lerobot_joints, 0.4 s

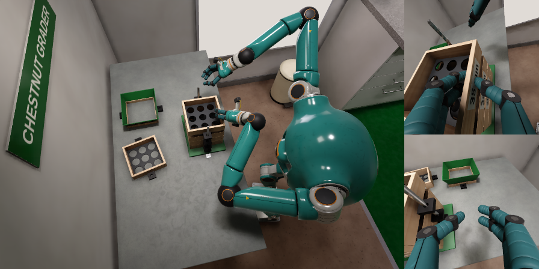R joints 64 126 -47 133 -117 30 -28, 509 -380 184, 76 6 -64, 8 -100 0, 24, tips 0 -21 145, 12 20 147, -12 20 147. L joints 99 18 -56 118 -146 90 -64, 434 -192 177, 57 -55 -61, -82 -34 -46, 4, tips 0 13 144, 12 -11 146, -12 -6 146. Torso joints 393. Base. Camera 490 422 1114, 2 -47 -88, -100 -5 0
{"right_j1.pos": 63.9, "right_j2.pos": 125.6, "right_j3.pos": -46.6, "right_j4.pos": 133.0, "right_j5.pos": -116.5, "right_j6.pos": 29.5, "right_j7.pos": -28.4, "right_grip.pos": 19, "right_thumb_x.pos": 0.0, "right_thumb_y.pos": -20.9, "right_thumb_z.pos": 145.2, "right_index_x.pos": 11.5, "right_index_y.pos": 19.9, "right_index_z.pos": 146.7, "right_middle_x.pos": -11.5, "right_middle_y.pos": 19.6, "right_middle_z.pos": 146.6, "left_j1.pos": 98.8, "left_j2.pos": 18.2, "left_j3.pos": -56.0, "left_j4.pos": 118.0, "left_j5.pos": -146.0, "left_j6.pos": 90.3, "left_j7.pos": -64.4, "left_grip.pos": 3, "left_thumb_x.pos": 0.0, "left_thumb_y.pos": 12.6, "left_thumb_z.pos": 144.3, "left_index_x.pos": 11.5, "left_index_y.pos": -11.0, "left_index_z.pos": 146.5, "left_middle_x.pos": -11.5, "left_middle_y.pos": -5.8, "left_middle_z.pos": 146.1, "t1.pos": 393.1, "forward.pos": 0.0, "left.pos": 0.0, "turn_left.pos": 0.0}

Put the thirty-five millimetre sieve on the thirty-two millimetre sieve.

{"right_j1.pos": 64.0, "right_j2.pos": 125.6, "right_j3.pos": -46.6, "right_j4.pos": 133.1, "right_j5.pos": -116.5, "right_j6.pos": 29.5, "right_j7.pos": -28.4, "right_grip.pos": 19, "right_thumb_x.pos": 0.0, "right_thumb_y.pos": -20.9, "right_thumb_z.pos": 145.3, "right_index_x.pos": 11.5, "right_index_y.pos": 20.1, "right_index_z.pos": 146.7, "right_middle_x.pos": -11.5, "right_middle_y.pos": 19.7, "right_middle_z.pos": 146.5, "left_j1.pos": 97.7, "left_j2.pos": 18.4, "left_j3.pos": -57.6, "left_j4.pos": 118.1, "left_j5.pos": -147.6, "left_j6.pos": 89.3, "left_j7.pos": -64.1, "left_grip.pos": 0, "left_thumb_x.pos": 0.0, "left_thumb_y.pos": 10.1, "left_thumb_z.pos": 143.4, "left_index_x.pos": 11.5, "left_index_y.pos": -7.6, "left_index_z.pos": 145.0, "left_middle_x.pos": -11.5, "left_middle_y.pos": -3.4, "left_middle_z.pos": 145.1, "t1.pos": 393.2, "forward.pos": 0.0, "left.pos": -0.2, "turn_left.pos": 0.0}
